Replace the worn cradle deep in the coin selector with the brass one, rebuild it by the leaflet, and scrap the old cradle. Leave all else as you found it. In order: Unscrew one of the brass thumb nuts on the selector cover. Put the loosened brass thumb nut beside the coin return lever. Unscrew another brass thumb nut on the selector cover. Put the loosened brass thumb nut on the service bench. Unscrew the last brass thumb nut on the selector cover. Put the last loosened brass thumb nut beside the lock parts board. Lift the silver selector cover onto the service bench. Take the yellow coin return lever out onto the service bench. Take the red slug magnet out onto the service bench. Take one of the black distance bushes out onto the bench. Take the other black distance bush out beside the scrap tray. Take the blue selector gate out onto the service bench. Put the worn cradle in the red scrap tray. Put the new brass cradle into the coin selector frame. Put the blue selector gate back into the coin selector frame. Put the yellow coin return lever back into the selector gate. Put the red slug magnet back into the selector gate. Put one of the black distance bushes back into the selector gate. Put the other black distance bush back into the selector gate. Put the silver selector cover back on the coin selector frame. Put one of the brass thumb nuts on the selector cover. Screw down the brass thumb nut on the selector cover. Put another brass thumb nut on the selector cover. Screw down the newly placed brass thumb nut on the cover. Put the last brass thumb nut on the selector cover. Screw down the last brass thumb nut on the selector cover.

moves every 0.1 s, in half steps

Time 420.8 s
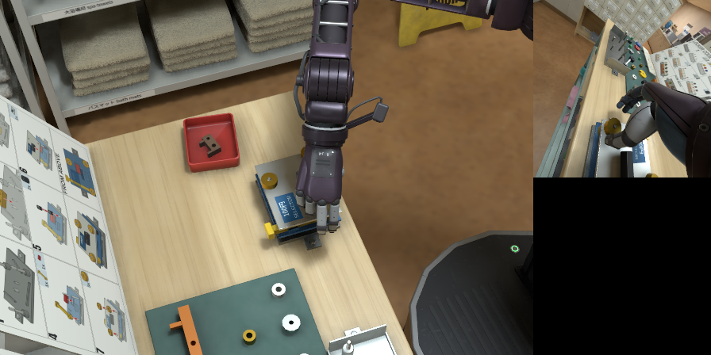C554 R515757421500600499489499401046t513506604i520565606m506565605r492534556l482533550e528715509

Rt505510500
R507498495t504511500
R512498492t504513499
R519498488t503514499
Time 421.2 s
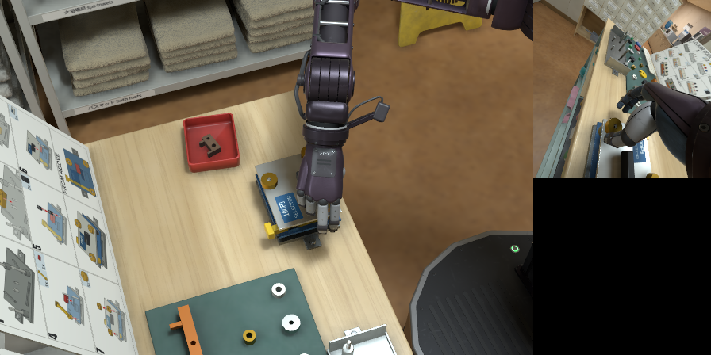C554 R515757421500600499489499401045t514507605i520565606m506565605r492534556l482533550e528715509

R522498479t503515499
R517498472t501516499
R506498470t499515498
R494500473t496510498
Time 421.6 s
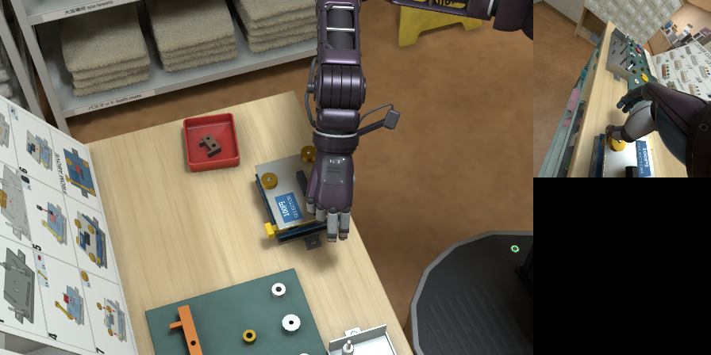C554 R518756417500600499489499401032t517520604i520565606m506565605r492534556l482533550e527714506

R486500482t496498500
R482500490t497492501
R479498497t498491501
R480498504
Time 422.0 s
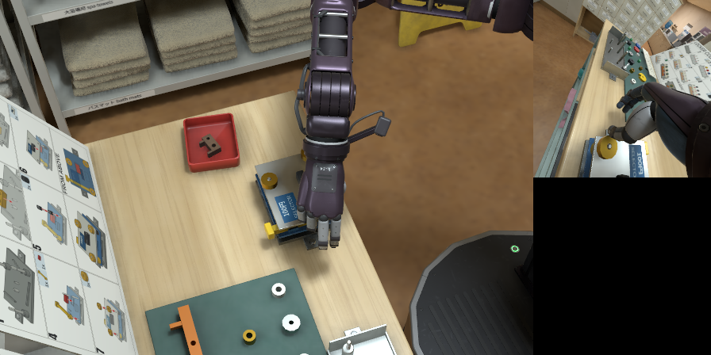C554 R515756414500600499489499401034t515518604i520565606m506565605r492534556l482533550e527715503

R484500512t497494501
R490500520t497493501
R498500523t498493501
R508500524t499491501
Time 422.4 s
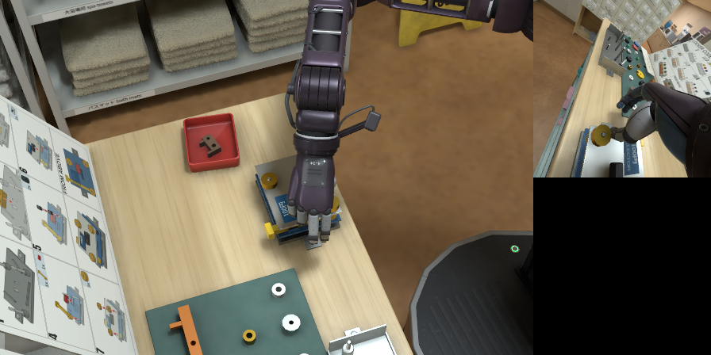C554 R512756417500600499489499401034t511518604i520565606m506565605r492534556l482533550e527715505

R519500520t501491500e507494522
R526500513t503491500e507494520
R527500503t505493500e503494508
R531500493t507498501
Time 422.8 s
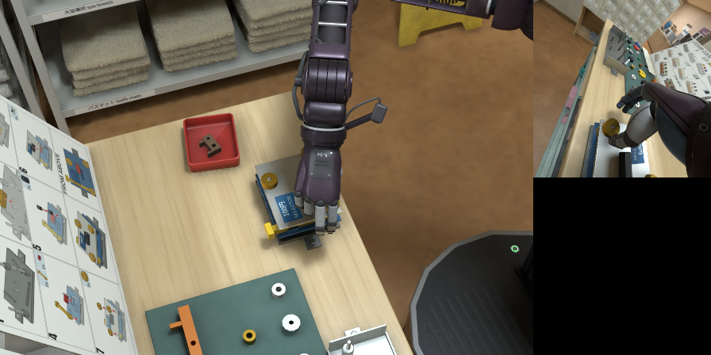C554 R515757420500600499489499401046t507507604i520565606m506565605r492534556l482533550e528714509

R526498483500500500500t508502501
R519498476t508507501
R509498473t506511500
R497498473t503514500
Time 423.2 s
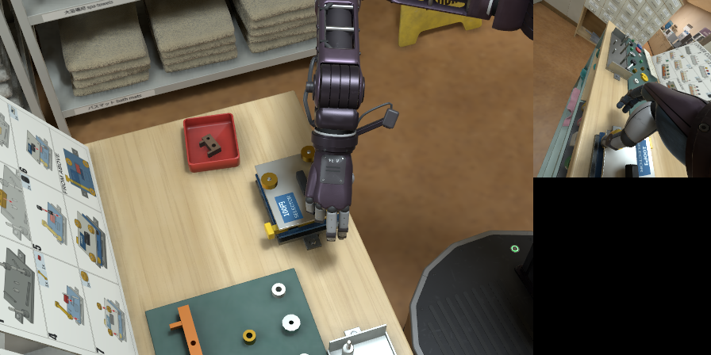C554 R518757417500600499489499401049t517504605i520565606m506565605r492534556l482533550e527714506

R488498478t499514500
R478500485t496511499
R477500495t496506499
R479500505t495502499
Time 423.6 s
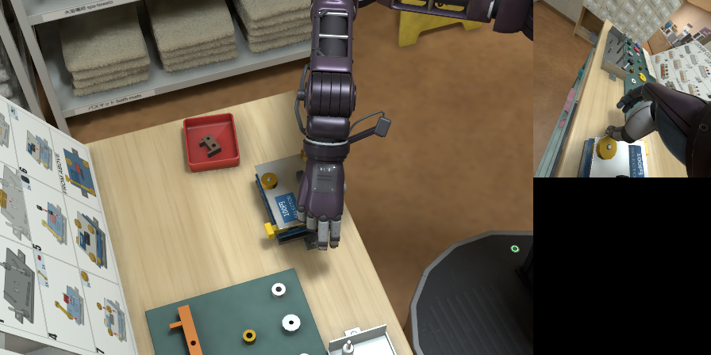C554 R515757414500600499489499401034t516518604i520565606m506565605r492534556l482533550e527714503

R485498513t497497500
R491500519t498495501
R500500521t499493501
R507500522t500492501
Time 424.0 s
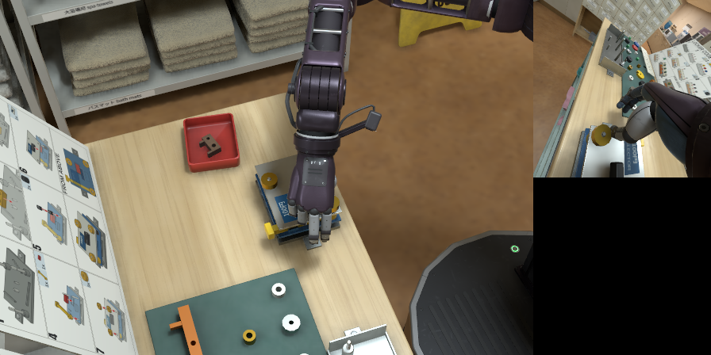C554 R512756417500600499489499401032t512521604i520565606m506565605r492534556l482533550e527715506

R517500520t501489501
R525500514t503488501
R531500504t505488501
R534500496t509489501
